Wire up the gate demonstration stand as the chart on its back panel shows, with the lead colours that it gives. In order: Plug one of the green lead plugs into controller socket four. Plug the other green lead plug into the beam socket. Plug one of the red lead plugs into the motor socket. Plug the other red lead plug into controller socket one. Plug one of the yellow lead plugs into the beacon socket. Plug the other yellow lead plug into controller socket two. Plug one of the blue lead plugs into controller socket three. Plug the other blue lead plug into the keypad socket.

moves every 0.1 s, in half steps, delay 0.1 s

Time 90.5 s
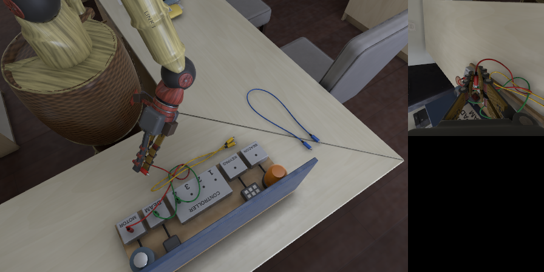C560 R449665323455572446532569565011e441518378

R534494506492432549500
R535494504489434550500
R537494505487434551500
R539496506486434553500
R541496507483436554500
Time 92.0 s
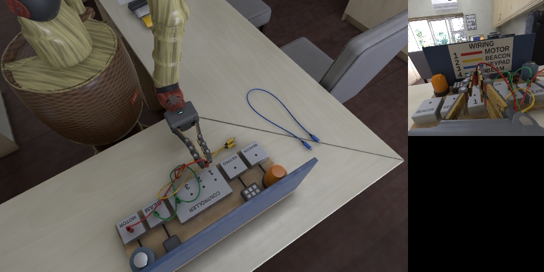C560 R493667325547503412412505453011e471558385

R516544479495492502500
R500528491
R495514496
R496506498
hold
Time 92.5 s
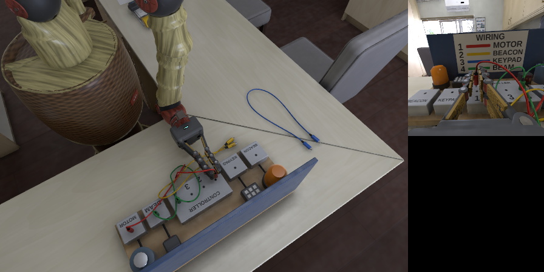C560 R497676322552500415415500448011e472572377

R498500499
R498500499
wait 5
R498496499
hold
hold
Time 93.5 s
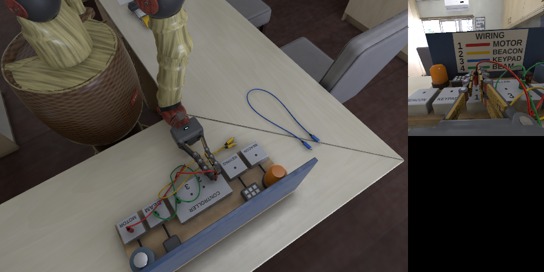C560 R497677322552500415415500448011e472573376

hold
R498500499
R496504498
R496508498
R497508501
R497508501
R498508499
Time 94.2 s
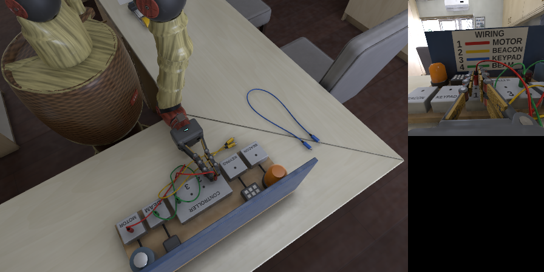C560 R497679321552500415415500448011e472575376

R498508499
R498508499
R498510499
R499512497
R499512497
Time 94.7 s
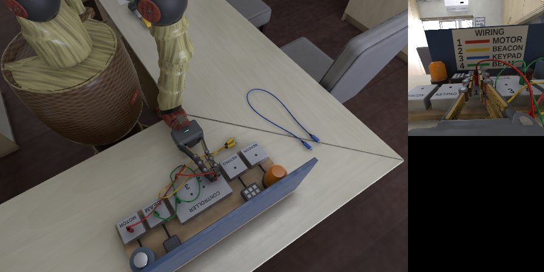C560 R497680322552499415415501448011e473578376

R499514497
R499516497
R498510499
R496506500
R496502500
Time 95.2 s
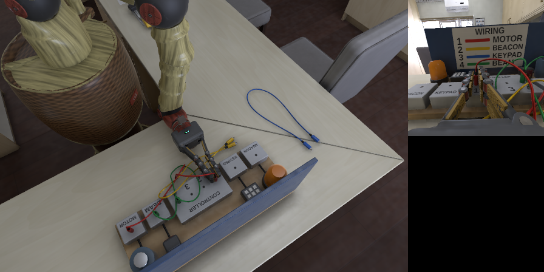C560 R497682322552498414414500448011e473579376

R496498498
hold
hold
R496496500500500500513
hold
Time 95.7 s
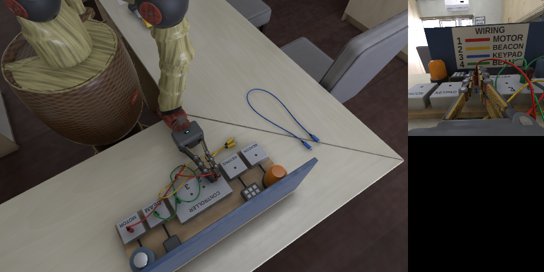C560 R497682321552500415415500448011e473578376

hold
hold
hold
hold
R500498500
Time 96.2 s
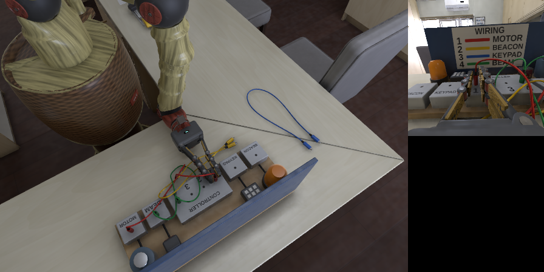C560 R497681321552500415415500448019e473578376

hold
R493496510
R478492530
R463486556
R451476577504500502500
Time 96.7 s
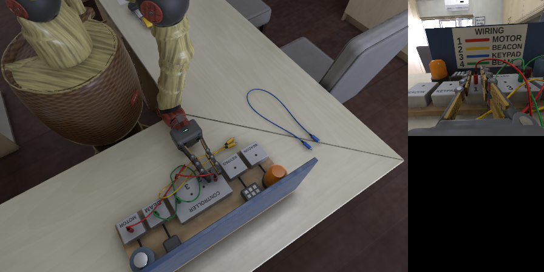C560 R495681324552500415415500448024e473578378

R459464574515502511497
R481452555536506522500
R505452535551516529500
R522464529555530528500
R535482530556540527500
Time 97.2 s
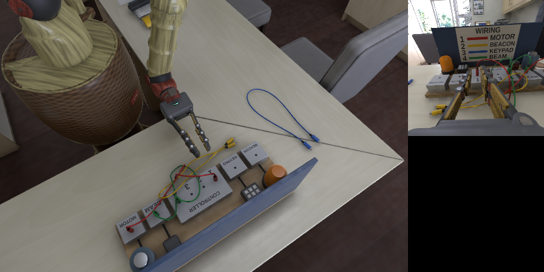C560 R489673340547525415412500452024e470552396

R542494534560546524500
R542498534560548517500
R542498534559544510500
R540498533552542505500
R541498531548538501500
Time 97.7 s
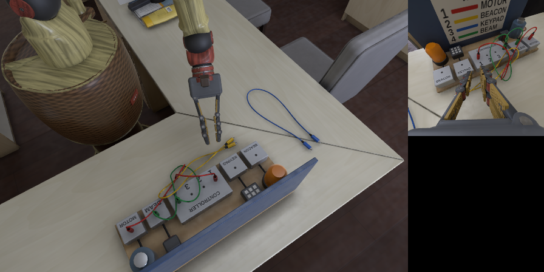C560 R499671348508570429401500488021e462523401

R540502533546538498500
R541502531545538496500
R543506532544540493500
R545512533546544489500
R539524530547548483500
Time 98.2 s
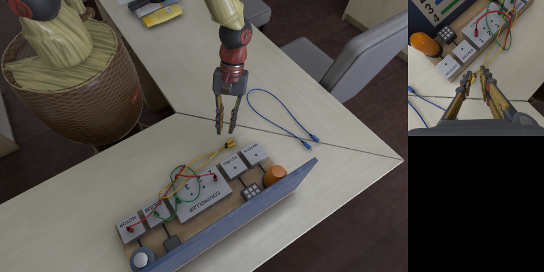C560 R509672357491592462403500523021e462518394

R533538525546552479500
R522552514540554478500
R512562503525554483500
R503562499511544490500
R498554499504524495500
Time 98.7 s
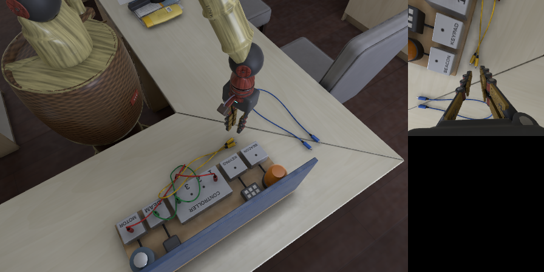C560 R517683362498600498423500564021e466525382

R498536499
R498516499
hold
hold
hold
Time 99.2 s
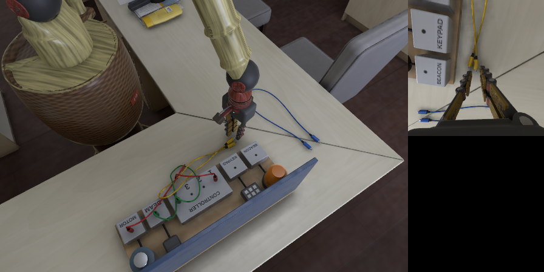C560 R517692362500600500430500572021e469531380

R501502503501504498500
R503508503501508498500
R504510506500510500500
R504510506500508500500
R500512504
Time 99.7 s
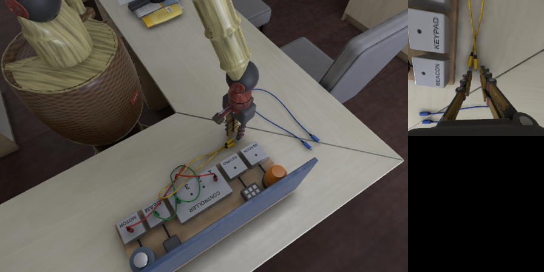C560 R518694363500600500433500575021e470532380

R497514501
R492508494
R483500488
R479496484
R479496484
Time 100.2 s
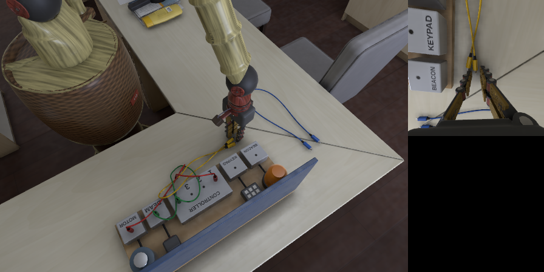C560 R517697362500600500435500576021e471534379

R480498485
R481498483500502500500
R480498485
R482496486
R487496490
